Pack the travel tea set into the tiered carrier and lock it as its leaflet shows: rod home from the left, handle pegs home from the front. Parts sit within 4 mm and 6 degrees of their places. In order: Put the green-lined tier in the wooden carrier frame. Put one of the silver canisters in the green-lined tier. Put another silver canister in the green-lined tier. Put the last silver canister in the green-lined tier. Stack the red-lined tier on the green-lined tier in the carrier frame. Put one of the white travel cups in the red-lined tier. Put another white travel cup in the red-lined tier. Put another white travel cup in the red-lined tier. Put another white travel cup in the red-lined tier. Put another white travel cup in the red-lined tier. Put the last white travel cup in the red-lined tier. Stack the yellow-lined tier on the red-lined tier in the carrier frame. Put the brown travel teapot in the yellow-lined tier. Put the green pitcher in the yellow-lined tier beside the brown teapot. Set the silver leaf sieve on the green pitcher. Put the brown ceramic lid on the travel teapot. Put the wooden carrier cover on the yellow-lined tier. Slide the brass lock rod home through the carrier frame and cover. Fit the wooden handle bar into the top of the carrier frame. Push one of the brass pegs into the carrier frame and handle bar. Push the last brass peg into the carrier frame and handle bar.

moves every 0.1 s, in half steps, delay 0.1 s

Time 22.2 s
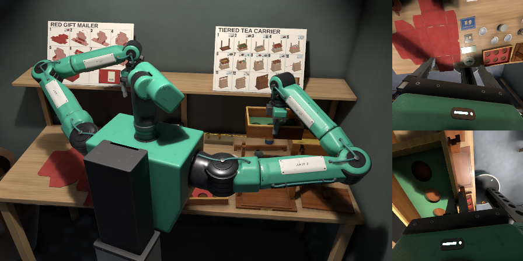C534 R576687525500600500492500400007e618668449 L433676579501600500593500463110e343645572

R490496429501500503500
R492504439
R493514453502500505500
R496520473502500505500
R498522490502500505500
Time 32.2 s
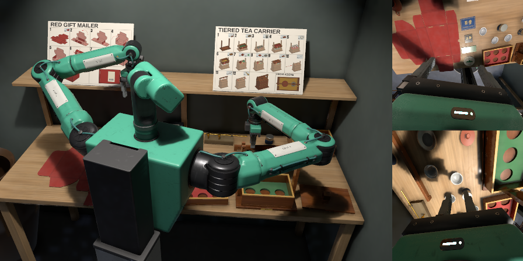C534 R566737577499600499492499400030e609676495 L433676579501600500593500464110e343644572

Re494442506
Re494440508
Re492446507
Re488442510
R500500496e485448510
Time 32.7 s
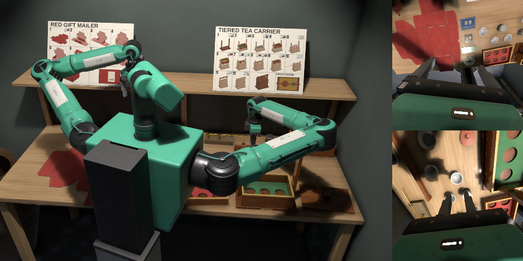C534 R566737576499600499492499400030e607661496 L433676579501600500593500463110e343645572

Re488462510
hold
hold
R478518490501516498540
R454538484503534499500
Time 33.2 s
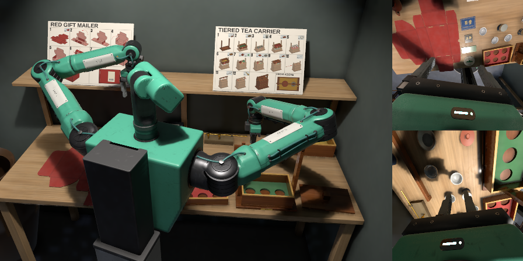C534 R564738576499600499487499401038e605656497 L433676579501600500593500463110e343645572

R433554477503550499500
R426558474503558499500e479510539
R434552476503552499500
R452536483502536501500
R476518489500520500500
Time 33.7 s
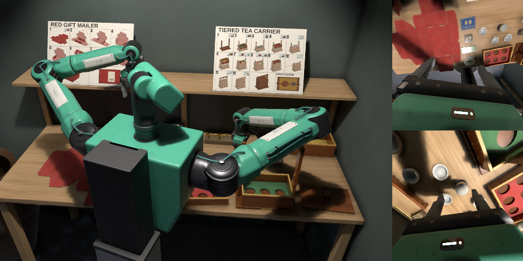C534 R548752571500600500447500415070e602659505 L433676579501600500593499464110e343645572

R494504494
hold
hold
hold
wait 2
R501522498501500503500
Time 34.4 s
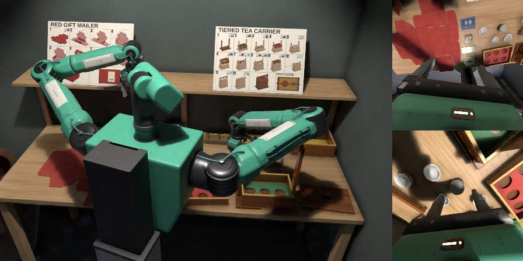C534 R547753570500600500444500417070e601659505 L433676579501600500593499464110e343645572

R501544498500500504500
R502552496498500504500
R501548498
R501544498
R499538497
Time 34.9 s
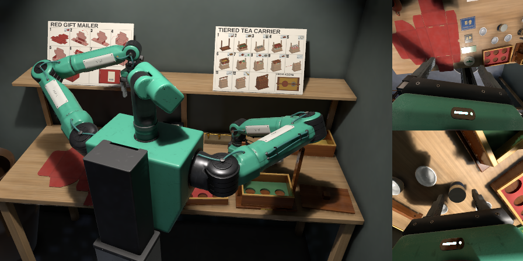C534 R548766570498600499444498417070e601667508 L433676579501600500593499464110e343645572

R499522497
hold
hold
R500496500500500500468
hold
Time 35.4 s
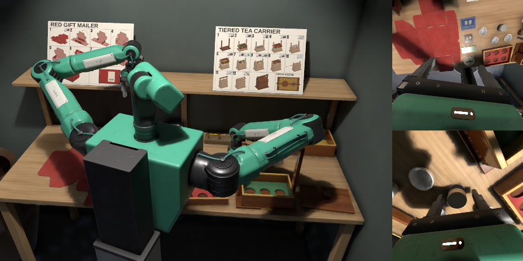C534 R547768570498600499444498417055e601669508 L433676579501600500593500463110e343645572

hold
R499498497502500501491
hold
hold
hold
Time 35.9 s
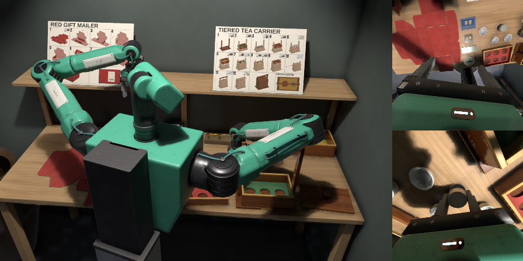C534 R547768570498600500444499417043e601669508 L433676579501600500593499464110e343645572

R501472498e497480501
R505444496
R520424479497500501500
R538420459495498502500
R554420445493498501500
